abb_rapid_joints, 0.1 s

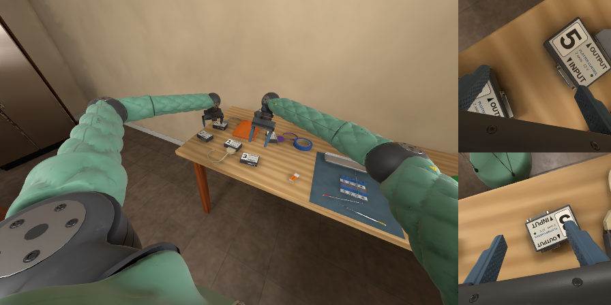R joints 83 -4 -86 61 -71 103 67, 758 274 136, -51 -1 -86, -2 100 0, 75. L joints 84 65 -94 84 67 -72 -107, 874 659 74, 26 28 -92, 76 -65 1, 110. Torso joints 688. Camera 138 54 607, 64 41 -64, 54 -84 0
T_ROB_R: MoveAbsJ [83.3,-4.2,-86.2,60.7,-70.7,103.1,66.6], vmax, fine, tool0;
T_ROB_R: g_MoveTo 74.9;
T_ROB_L: MoveAbsJ [84.4,65.0,-93.8,83.5,66.6,-72.4,-106.8], vmax, fine, tool0;
T_ROB_L: g_MoveTo 109.6;
Set_torso [688.0];

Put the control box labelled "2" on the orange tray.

T_ROB_R: MoveAbsJ [83.1,-4.2,-86.3,60.6,-70.8,102.9,66.4], vmax, fine, tool0;
T_ROB_L: MoveAbsJ [84.1,64.0,-93.6,82.1,68.3,-77.7,-94.5], vmax, fine, tool0;
Set_torso [692.6];
